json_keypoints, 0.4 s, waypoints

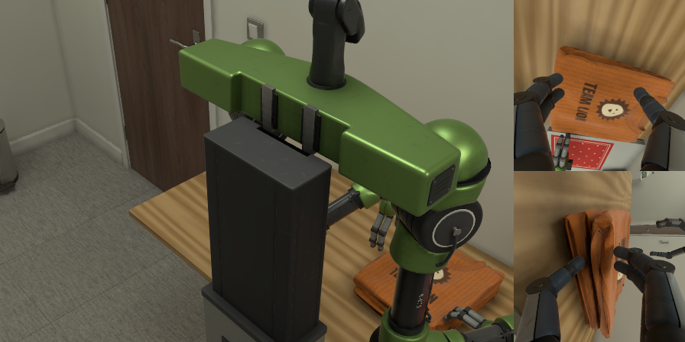R 386 -186 860, 3 92 -40, 1 40 92, 40, tips 0 -29 146, 12 28 146, -12 28 146. L 447 86 967, 0 1 -100, 99 14 0, 100, tips 0 59 146, 12 -58 147, -12 -58 146. Base. Camera -716 -625 2109, 56 60 -58, 73 -68 0
{"right": {"points": [381.7, -295.6, 908.2, 385.1, -197.6, 832.7, 385.9, -173.7, 887.8], "thumb": [0.0, -29.3, 145.9], "index": [11.5, 27.9, 146.4], "middle": [-11.5, 28.0, 146.3]}, "left": {"points": [447.5, 85.7, 1086.9, 506.6, 94.5, 966.8, 388.0, 78.4, 967.0], "thumb": [0.0, 58.8, 145.8], "index": [11.5, -58.0, 146.8], "middle": [-11.5, -57.9, 146.5]}, "base": [0.0, 0.0, 0.000]}

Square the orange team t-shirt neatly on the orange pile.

{"right": {"points": [390.9, -279.3, 901.2, 394.3, -176.5, 832.5, 395.1, -156.3, 888.9], "thumb": [0.0, -29.2, 145.9], "index": [11.5, 28.2, 146.5], "middle": [-11.5, 28.5, 146.5]}, "left": {"points": [447.6, 85.8, 1086.8, 506.9, 94.6, 966.8, 387.8, 78.3, 966.9], "thumb": [0.0, 59.6, 145.5], "index": [11.5, -58.4, 146.7], "middle": [-11.5, -58.4, 147.0]}, "base": [-0.1, -0.1, 0.000]}
